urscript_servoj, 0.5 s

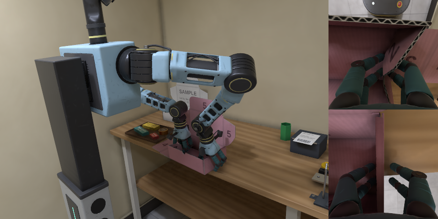R joints 83 49 -137 115 -145 47 6, 377 -229 822, 26 -1 -96, -2 -100 1, 30, tips 19 -25 129, 19 22 129, -19 20 129, -19 -24 129. L joints 52 8 -93 79 49 -76 -11, 395 -30 818, 7 1 -100, -2 100 1, 0, tips 17 9 129, 19 -4 129, -19 -2 129, -19 12 130. Torso joints 811. Base. Camera -396 -862 1410, 61 73 -31, 74 -66 -10
servoj([1.4437, 0.8607, -2.3854, 2.0035, -2.5245, 0.8289, 0.1113]) # right
rq_move(186) # right
set_thumb([0.019, -0.025, 0.129]) # right
set_index([0.019, 0.022, 0.129]) # right
set_middle([-0.019, 0.020, 0.129]) # right
set_ring([-0.019, -0.024, 0.129]) # right
servoj([0.9035, 0.1359, -1.6201, 1.3745, 0.8526, -1.3243, -0.1989]) # left
rq_move(255) # left
set_thumb([0.017, 0.009, 0.129]) # left
set_index([0.019, -0.004, 0.129]) # left
set_middle([-0.019, -0.002, 0.129]) # left
set_ring([-0.019, 0.012, 0.130]) # left
set_torso([0.811])
set_base([0.000, 0.000, 0.0000])

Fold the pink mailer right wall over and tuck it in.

servoj([1.4769, 0.9025, -2.3735, 2.0568, -2.4988, 0.8598, 0.0755]) # right
rq_move(165) # right
set_thumb([0.019, -0.027, 0.131]) # right
set_index([0.019, 0.028, 0.131]) # right
set_middle([-0.019, 0.027, 0.131]) # right
set_ring([-0.019, -0.027, 0.130]) # right
servoj([0.8957, 0.1418, -1.6245, 1.3903, 0.8284, -1.3191, -0.1591]) # left
set_thumb([0.019, -0.012, 0.119]) # left
set_index([0.019, 0.024, 0.111]) # left
set_middle([-0.019, 0.024, 0.111]) # left
set_ring([-0.019, -0.016, 0.113]) # left
set_base([0.000, 0.000, 0.0001])
